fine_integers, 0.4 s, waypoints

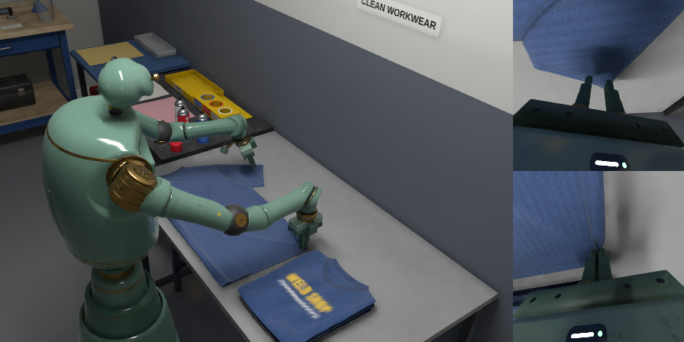R 611 -191 15, 0 -1 -100, 98 21 0, 3. L 616 316 43, 38 4 -92, 12 99 9, 24. Base. Camera -56 -1380 1194, 32 78 -55, 93 -36 3
61087,-19074,1481,19682,24368,-123,310,61636,31570,4348,1904,27449,885,2350,0,0,0

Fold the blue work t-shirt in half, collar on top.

61070,-19094,1379,19717,24351,-134,339,61739,31856,4337,5512,27832,977,3551,0,1,-4
